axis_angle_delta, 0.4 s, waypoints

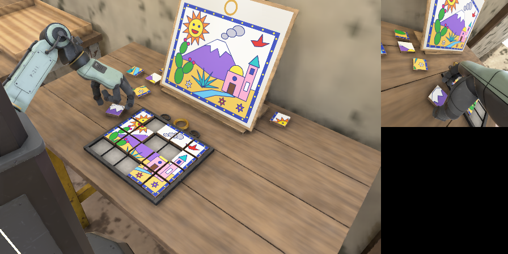R 161 -405 44, -1 0 -100, -72 -69 0, 75, tips 19 9 149, 31 103 150, 9 104 150, -13 48 80. Base. Camera -623 -89 674, 57 -47 -68, -64 -77 0

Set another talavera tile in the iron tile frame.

position: -0.2 0.3 0.0; rotation: -0.11 -0.12 0.99 4.2; gripper: 7.6; thumb: 0.0 0.0 0.0; index: 0.0 0.0 0.0; middle: 0.0 0.0 0.0; ring: 0.0 0.0 0.0
base: 0.0 0.0 0.0
